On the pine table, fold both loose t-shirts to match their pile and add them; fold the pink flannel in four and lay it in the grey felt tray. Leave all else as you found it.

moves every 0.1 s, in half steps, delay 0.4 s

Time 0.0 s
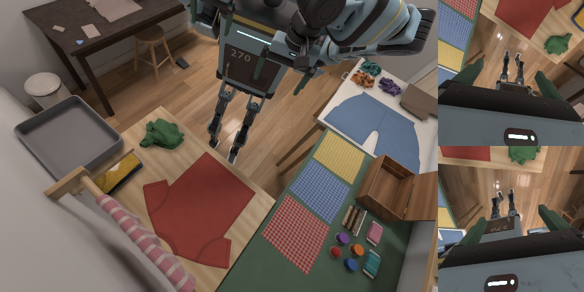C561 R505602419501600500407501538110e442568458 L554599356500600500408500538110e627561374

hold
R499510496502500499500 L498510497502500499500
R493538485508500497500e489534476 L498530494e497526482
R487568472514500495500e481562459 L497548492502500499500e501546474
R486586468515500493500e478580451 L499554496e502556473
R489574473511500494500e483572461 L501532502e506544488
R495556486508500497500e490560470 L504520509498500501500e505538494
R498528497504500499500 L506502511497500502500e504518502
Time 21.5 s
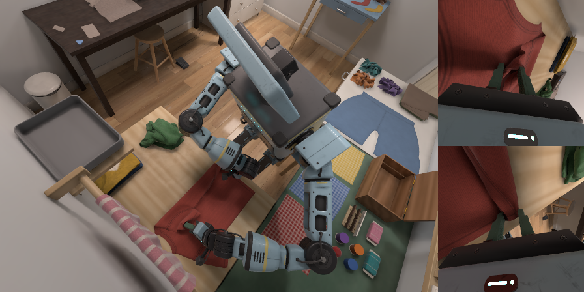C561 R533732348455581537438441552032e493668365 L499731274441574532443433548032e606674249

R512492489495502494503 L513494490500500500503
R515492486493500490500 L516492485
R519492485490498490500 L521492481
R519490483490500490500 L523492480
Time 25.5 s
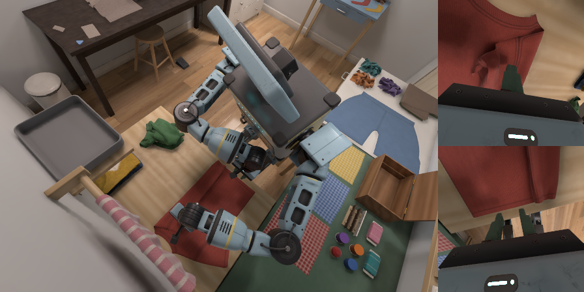C561 R553718331494600506424492564035e489661366 L487731282474596509426474562000e574671256

L518504484
L518502484
L519500483
L519500483
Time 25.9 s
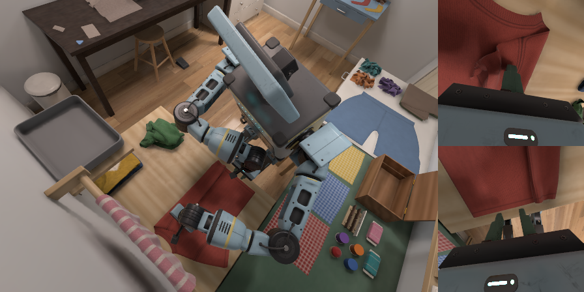C561 R553718331494600506424492564035e489661366 L488734281474596508426474562000e576672255

L521502481e522490489
L523502480
L523500480
L523498480
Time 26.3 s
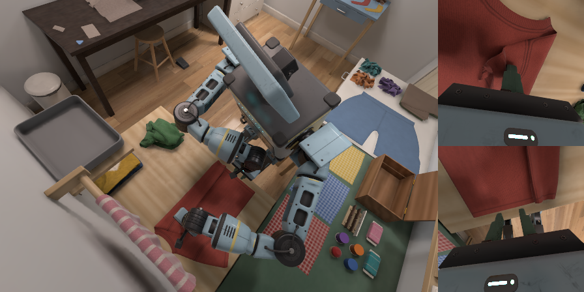C561 R553718331494600506424492564035e489661366 L492734277474596508426474562000e581672253

L524500479
L524500479
L526500478
L526500478
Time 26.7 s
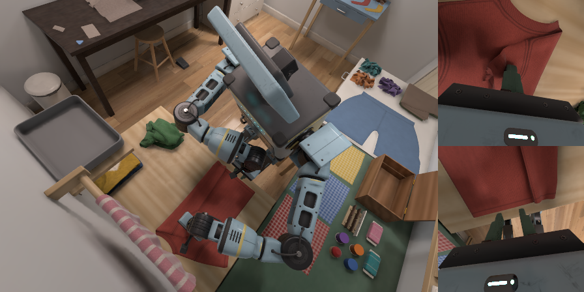C561 R553718331494600506424492564035e489661366 L497734273474596509426474562000e586670251

L524502479
L524500479500500500510
L526494478496500498509
L527488477491500494513
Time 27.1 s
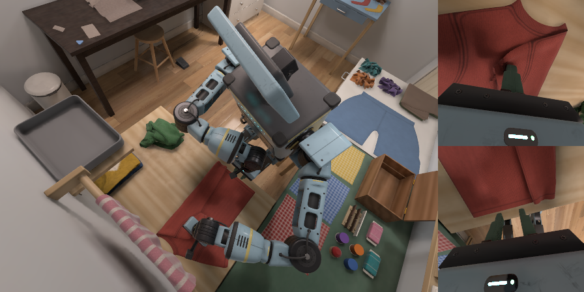C561 R553718331494600506424492564035e489661366 L503734269474596508426474562000e592670250

L527478477486500491500
L529472475480498490513
L527466477479498489500
L526468478479498489508
